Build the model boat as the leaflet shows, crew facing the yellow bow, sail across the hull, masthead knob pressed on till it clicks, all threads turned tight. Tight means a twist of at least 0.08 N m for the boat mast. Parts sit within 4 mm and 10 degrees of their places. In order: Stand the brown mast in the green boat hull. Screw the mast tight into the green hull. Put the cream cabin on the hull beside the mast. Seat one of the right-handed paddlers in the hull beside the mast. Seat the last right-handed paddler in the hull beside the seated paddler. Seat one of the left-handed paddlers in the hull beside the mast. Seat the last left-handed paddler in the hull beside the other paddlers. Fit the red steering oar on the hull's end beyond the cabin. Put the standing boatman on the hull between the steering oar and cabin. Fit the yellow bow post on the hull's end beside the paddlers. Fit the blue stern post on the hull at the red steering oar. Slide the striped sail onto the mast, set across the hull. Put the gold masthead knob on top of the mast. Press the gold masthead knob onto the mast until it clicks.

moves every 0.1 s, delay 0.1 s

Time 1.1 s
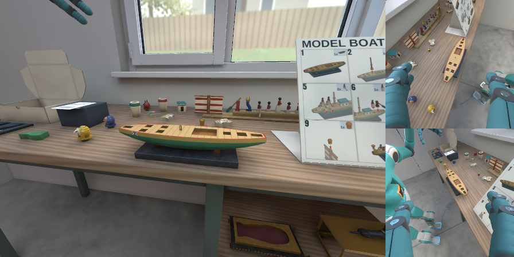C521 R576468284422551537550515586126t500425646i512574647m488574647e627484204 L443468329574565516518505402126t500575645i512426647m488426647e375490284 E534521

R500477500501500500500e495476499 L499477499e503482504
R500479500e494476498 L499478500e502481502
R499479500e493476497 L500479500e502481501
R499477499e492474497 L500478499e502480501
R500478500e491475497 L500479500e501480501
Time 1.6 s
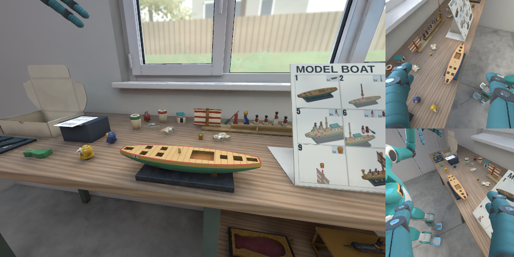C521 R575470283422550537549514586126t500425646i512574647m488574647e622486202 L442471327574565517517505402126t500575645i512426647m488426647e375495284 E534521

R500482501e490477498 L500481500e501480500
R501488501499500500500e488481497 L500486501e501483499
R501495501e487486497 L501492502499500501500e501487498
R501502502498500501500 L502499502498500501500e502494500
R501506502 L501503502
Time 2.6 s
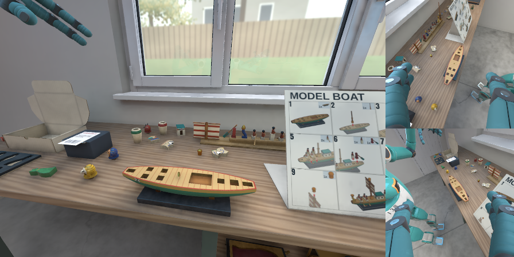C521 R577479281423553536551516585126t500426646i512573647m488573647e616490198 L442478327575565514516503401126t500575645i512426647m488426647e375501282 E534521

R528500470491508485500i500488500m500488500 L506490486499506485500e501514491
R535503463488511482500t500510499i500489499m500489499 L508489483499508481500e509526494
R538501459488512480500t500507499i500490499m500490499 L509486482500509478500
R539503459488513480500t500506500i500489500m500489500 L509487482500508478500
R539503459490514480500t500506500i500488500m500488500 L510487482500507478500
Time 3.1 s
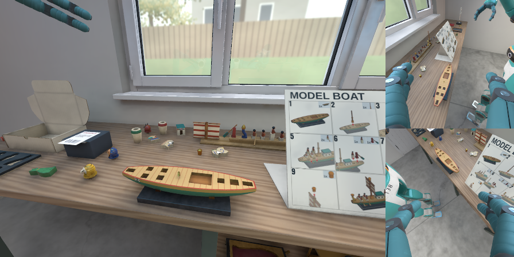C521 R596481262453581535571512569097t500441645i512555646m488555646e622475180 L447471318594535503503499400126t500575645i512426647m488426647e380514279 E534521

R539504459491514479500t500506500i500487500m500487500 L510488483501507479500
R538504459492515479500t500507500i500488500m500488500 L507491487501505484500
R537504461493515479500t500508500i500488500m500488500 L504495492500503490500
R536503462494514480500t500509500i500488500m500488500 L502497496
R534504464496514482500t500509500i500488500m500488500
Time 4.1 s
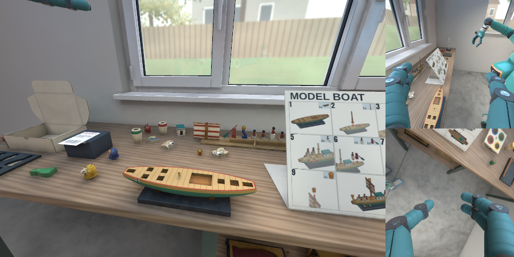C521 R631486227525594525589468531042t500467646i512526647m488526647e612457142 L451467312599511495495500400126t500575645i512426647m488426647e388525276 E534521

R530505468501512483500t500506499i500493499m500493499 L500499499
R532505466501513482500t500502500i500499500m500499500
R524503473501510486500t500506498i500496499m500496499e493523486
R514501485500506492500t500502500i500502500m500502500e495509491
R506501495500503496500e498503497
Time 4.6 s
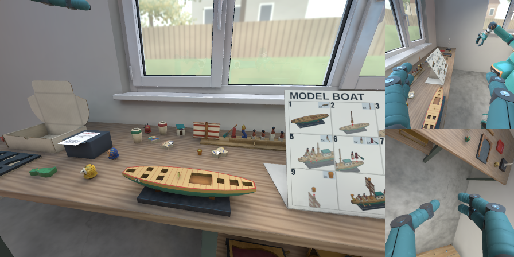C521 R645487212552583520582445515029t500476644i512522646m488522646e610473135 L451467312599511495495500400126t500575645i512426647m488426647e388524277 E534521

R501500500t500499501e499499498
hold
hold
Re499496498
Re497488494
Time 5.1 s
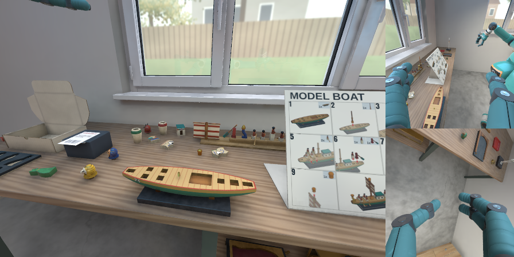C521 R645488212553583519582444514032t500475645i512524646m488524646e610473134 L451467312599511495495500400126t500575645i512426647m488426647e388525276 E534521

Re495480491
Re493479492
Re493480492
R500501500e494483494
R500499500e495485496
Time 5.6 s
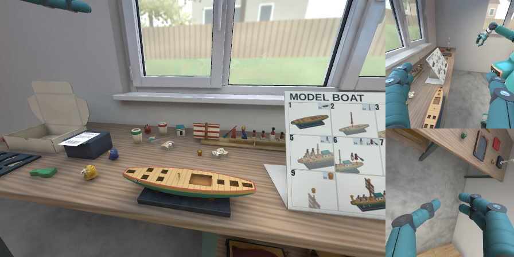C521 R645488212553583519582445515032t500475645i512524646m488524646e607462130 L451467312599511495495500400126t500575645i512426647m488426647e388525276 E534521

Re495486496
Re495485497
Re495487497
Re495487497
hold
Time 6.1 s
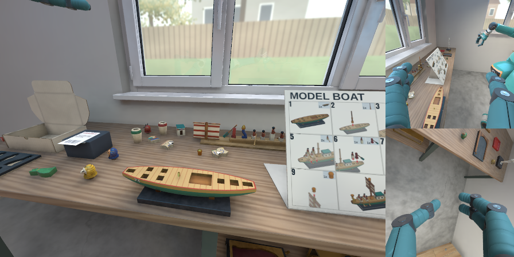C521 R645488212553583519582445515032t500475645i512524646m488524646e604454129 L451467312599511495495500400126t500575645i512426647m488426647e388524276 E534521

R500498499e496490498
Re495488498
R500500500
Re497491500
L500499500
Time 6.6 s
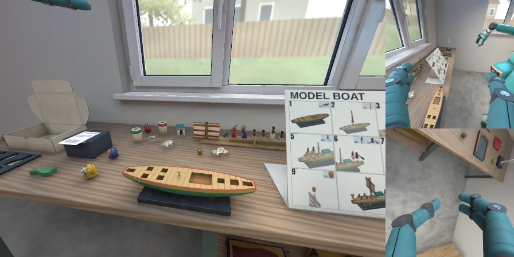C521 R645487212553583520582444514032t500475645i512524646m488524646e602449128 L451466312599511495495500400126t500575645i512426647m488426647e388524276 E534521

Re497492499
hold
hold
hold
B501500502
B503498510
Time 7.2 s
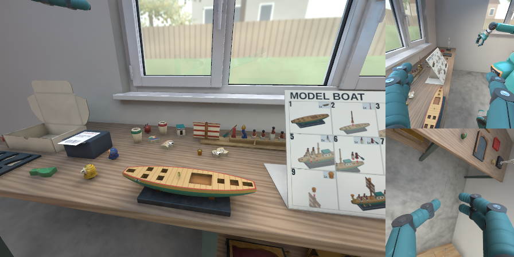C521 R645487212553583520582445514032t500475645i512524646m488524646e602447128 L450467312599511495495500400126t500575645i512426647m488426647e388524276 E534521

B507497521
B511495532
B514494542
B517492551
B520491559
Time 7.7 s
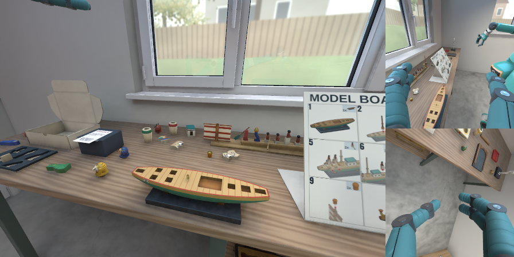C521 R645487212553583520582445515032t500475645i512524646m488524646e604447131 L450467312599511496495500400126t500575645i512426647m488426647e388525275 E534521

B523491566
B525491572
B526490576
B526489577
B527489578
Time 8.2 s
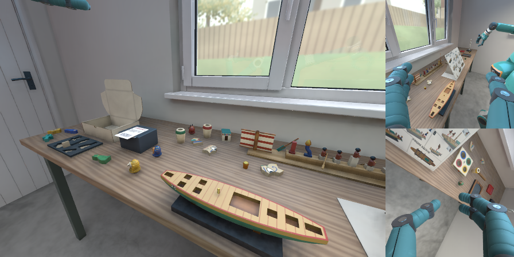C521 R645487212553583519582445515032t500475645i512524646m488524646e605447132 L450467312599511496496500400126t500575645i512426647m488426647e387524274 E534521

B527490578
B526490576
B524490572
B522491566
B520492559
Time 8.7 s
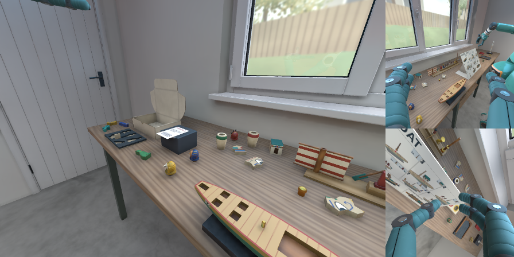C521 R645487212552583519582445515032t500475645i512524646m488524646e604447131 L450467312599511496496500400126t500575645i512426647m488426647e387524275 E534521

B517493551
B514494542
B511495532
B507497522
B504498511
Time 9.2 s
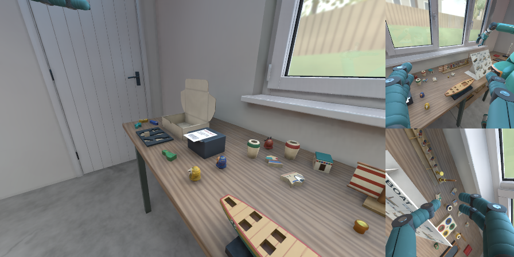C521 R645487212553583519582445515032t500475645i512524646m488524646e602447128 L450467312599511496496500400126t500575645i512426647m488426647e388524276 E534521

hold
hold
hold
hold
hold
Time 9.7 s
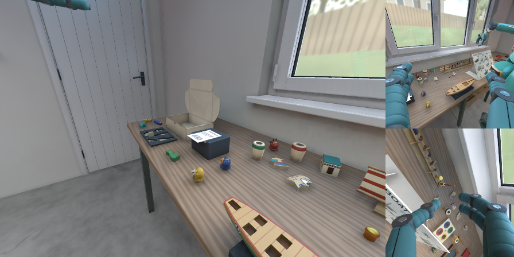C521 R645487212553583519582445514032t500475645i512524646m488524646e601447128 L450467312599511495495500400126t500575645i512426647m488426647e388524277 E534521

hold
Re501503500
Re503508501
Re504510501
Re504510501
Re503509500
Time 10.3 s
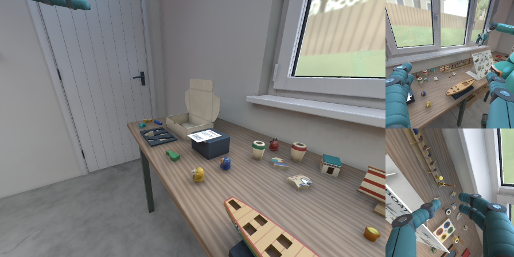C521 R645487212553583520582444514032t500475645i512524646m488524646e603451128 L450466312599511495495500400126t500575645i512426647m488426647e388525276 E534521

Re504510502
Re504511502
R500500500e504511502
Re504512502
Re504512502
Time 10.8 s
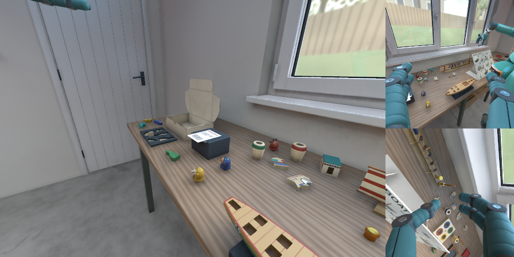C521 R645487212553583520582444514032t500475645i512524646m488524646e605457129 L450466312599511495495500400126t500575645i512426647m488426647e388524277 E534521

R500501500e505514503
Re505515503
Re506516505
R500501500e506518506
Re506519507
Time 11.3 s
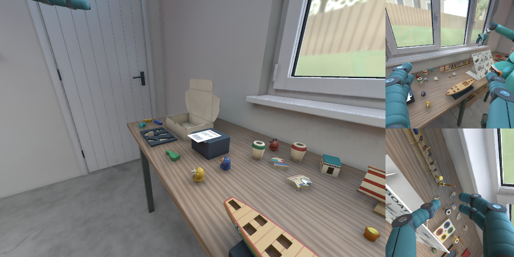C521 R645487212553583520582444514032t500475645i512524646m488524646e608466131 L450467312599511495495500400126t500575645i512426647m488426647e388525276 E534521

Re507522509 Le500502502
Re507524512
Re506522512
R501503501499500501500e505518511
R508510503496500503500e503496505
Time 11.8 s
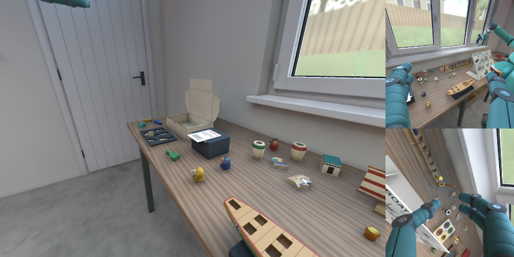C521 R645487212553583519582444514032t500475645i512524646m488524646e611478137 L450466312599511495495500400126t500575645i512426647m488426647e388525277 E534521

R516516506493501506500e502471502
R520520507492502507500e502464506
R520520507493502506500e503466510
R521520506493502506500e505478515 Le500501502
R521521506492502507500e511500524 Le501501501
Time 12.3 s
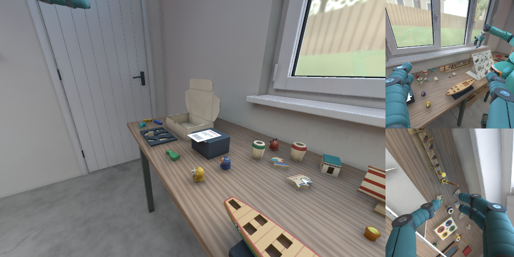C521 R654496215544590506588456519032t500475645i512524646m488524646e613461142 L451466312599511496495500400126t500575645i512426647m488426647e388524277 E534521

R523520508492501507500
R524525508490501508500
R524527508490502508500
R526531510490502508500
R528539510488502509500
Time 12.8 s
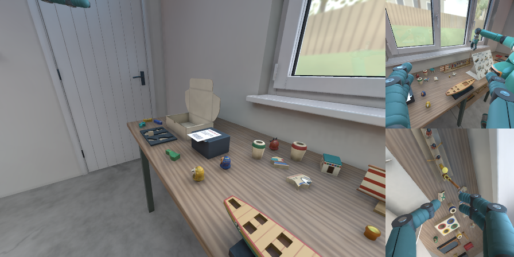C521 R667509218530595489594473521032t500475645i512524646m488524646e620473161 L451466312599511495495500400126t500575645i512426647m488426647e388524277 E534521

R524544509489502508500
R518545506492501505500
R511544503496501502500
R505542501498500501500
R502541500499500500500
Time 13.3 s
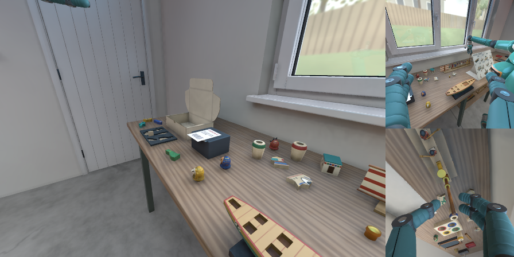C521 R677533221518595474597487521032t500475645i512524646m488524646e621484178 L450466312599511496495500400126t500575645i512426647m488426647e388524277 E534521

R501541500
R500533500
R499521500
R500510500
R500504500
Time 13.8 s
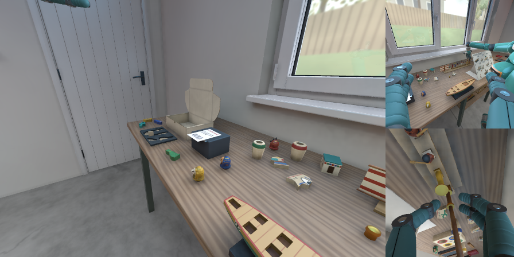C521 R677549221518595474597487521032t500475645i512524646m488524646e619491179 L450466312599511495495500400126t500575645i512426647m488426647e388524277 E534521

R500501500
hold
Rt500502500i500499500m500499500
R500502498t500504499i500498500m500498500e499497500
R501507496t500501500i500500501m500500501
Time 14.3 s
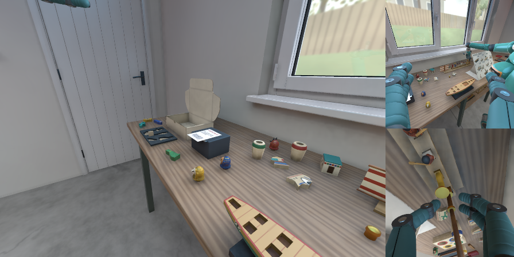C521 R677550221518595474597487522031t500476645i512523646m488523646e619491179 L451466312599511495495500400126t500575645i512426647m488426647e388524277 E534521

R502512494t500504499i500498500m500498500
R502520491500501501500t500512496i500491497m500491497
R502518493t500501500i500499500m500499500
R501518496i500500501m500500501
R500515498
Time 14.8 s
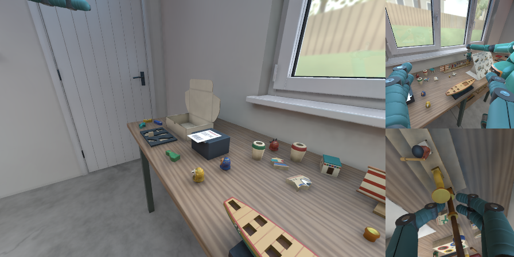C521 R678559218518595474597488520019t500483644i512519645m488519645e618495178 L450467312599511495495500400126t500575645i512426647m488426647e389525277 E534521

R500511499t500497501
R498509499
hold
hold
hold
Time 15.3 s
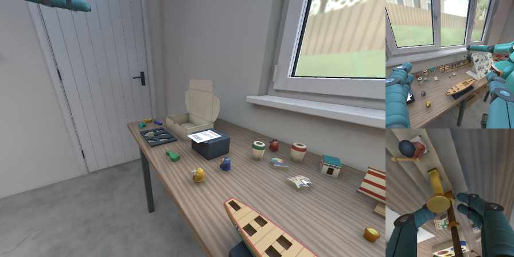C521 R679562217518595474597487520025t500478645i512521647m488521647e618495178 L451467312599511495495500400126t500575645i512426647m488426647e389525277 E534521

R496507500499499501500
R495508500498499501500
R495508501
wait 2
Rt500503501i500495500m500495500
Rt500504501i500494500m500494500
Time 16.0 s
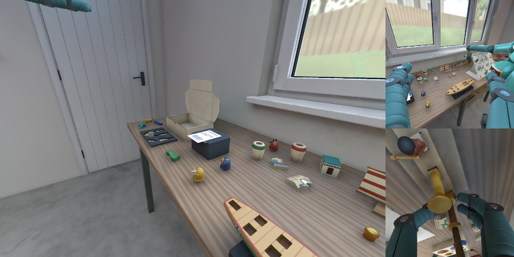C521 R679562217519594473597487521025t500478645i512521647m488521647e618496179 L451467312599511495495500400126t500575645i512426647m488426647e389525277 E534521

Rt500505500i500494500m500494500
Rt500506500i500494500m500494500
Rt500501500i500497500m500494500
Ri500499499m500494499
Rt500500499m500494500
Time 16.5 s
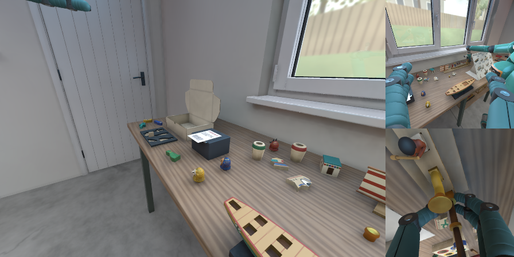C521 R679562217519594473597487521014t500482646i512515648m488512647e618496179 L450467312599511495495500400126t500575645i512426647m488426647e389525277 E534521

Rm500494500
Rt500504499i500498500m500499500
Rt500507498i500495499m500498498
Rt500508498
Ri500495498m500496497
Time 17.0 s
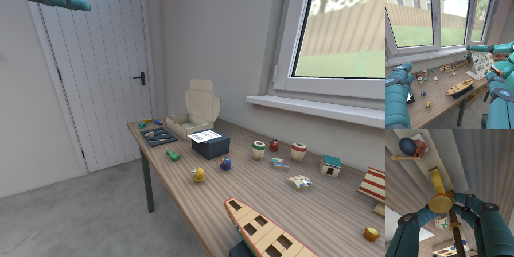C521 R679562217519594473597487521012t500483646i512515647m488510647e618496179 L450467312599511495495500400126t500575645i512426647m488426647e389525277 E534521

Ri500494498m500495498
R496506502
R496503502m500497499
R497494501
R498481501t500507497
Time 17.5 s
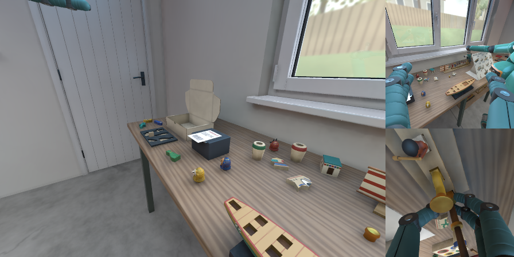C521 R678561217518594473597487521011t500484646i512515647m488508646e618495178 L450467312599511495495500400126t500575645i512426647m488426647e389525277 E534521

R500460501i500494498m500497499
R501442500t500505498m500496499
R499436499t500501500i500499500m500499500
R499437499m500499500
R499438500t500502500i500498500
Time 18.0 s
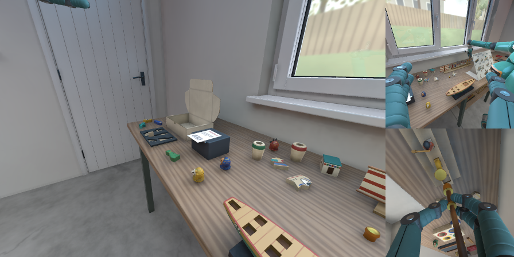C521 R677534217518595473597487521002t500489644i512510646m488506646e621483175 L450466311599510495495501400126t500575645i512426647m488426647e389525277 E534521

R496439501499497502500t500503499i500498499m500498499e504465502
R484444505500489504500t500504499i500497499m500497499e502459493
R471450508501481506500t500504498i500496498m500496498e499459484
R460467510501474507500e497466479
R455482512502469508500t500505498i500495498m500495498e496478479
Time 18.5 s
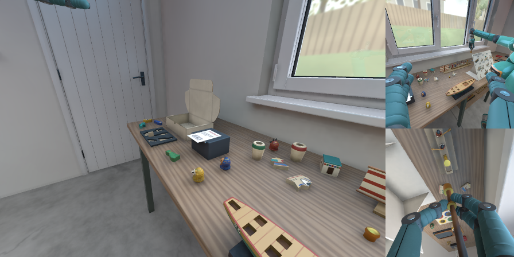C521 R668504220518596478591493540000t500490644i512509645m488506645e621462169 L450466312599511495495500400126t500575645i512426647m488426647e389525277 E534521

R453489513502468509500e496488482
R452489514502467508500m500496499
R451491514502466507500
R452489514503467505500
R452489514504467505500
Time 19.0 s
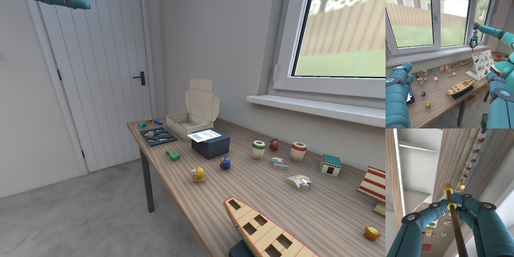C521 R643496227515599491552500586000t500490644i512509645m488505645e619457161 L450466312599511495495500400126t500575645i512426647m488426647e388524277 E534521

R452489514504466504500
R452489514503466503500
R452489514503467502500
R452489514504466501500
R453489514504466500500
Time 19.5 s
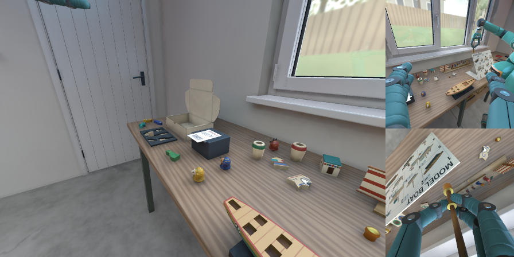C521 R616490235511599505491496600000t500490644i512509645m488505645e619455162 L450466312599511495495500400126t500575645i512426647m488426647e389525277 E534521

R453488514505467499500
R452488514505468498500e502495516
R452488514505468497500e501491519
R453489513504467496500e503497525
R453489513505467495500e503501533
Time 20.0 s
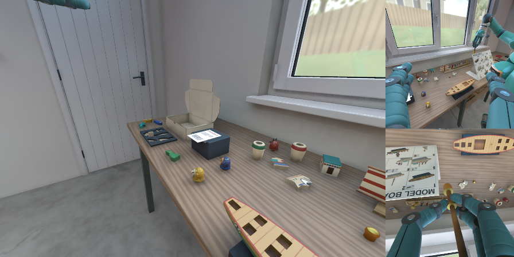C521 R590483242508598520434490575000t500490644i512509645m488505645e620454173 L450466312599511495495500400126t500575645i512426647m488426647e389525277 E534521

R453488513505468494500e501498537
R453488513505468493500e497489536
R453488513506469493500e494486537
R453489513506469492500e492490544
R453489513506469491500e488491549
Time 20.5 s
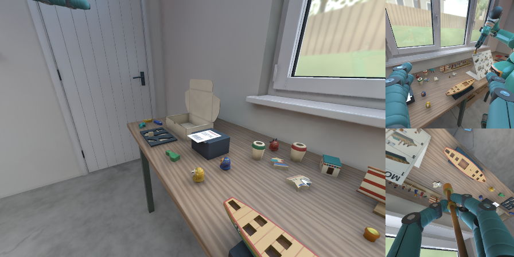C521 R564477250504594533403497522000t500490644i512509645m488505645e618449195 L451466312599511495495500400126t500575645i512426647m488426647e389525277 E534521

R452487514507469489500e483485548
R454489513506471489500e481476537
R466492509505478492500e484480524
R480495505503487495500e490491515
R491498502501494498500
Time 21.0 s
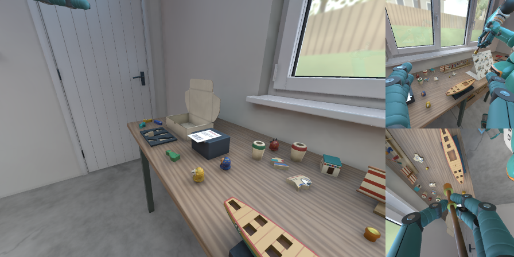C521 R542471256502590544405515474000t500490644i512509645m488505645e610440213 L450466312599511495495500400126t500575645i512426647m488426647e389525277 E534521

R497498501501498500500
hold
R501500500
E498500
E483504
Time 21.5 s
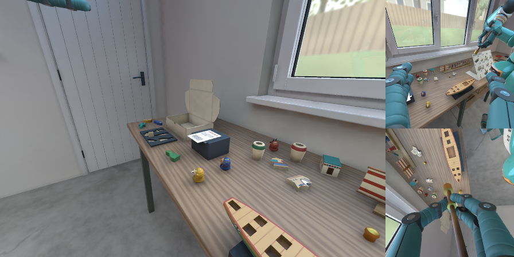C521 R540471257501589546406516470000t500490644i512509645m488504645e609441213 L450467312599511496495500400126t500575645i512426647m488426647e389525277 E534521

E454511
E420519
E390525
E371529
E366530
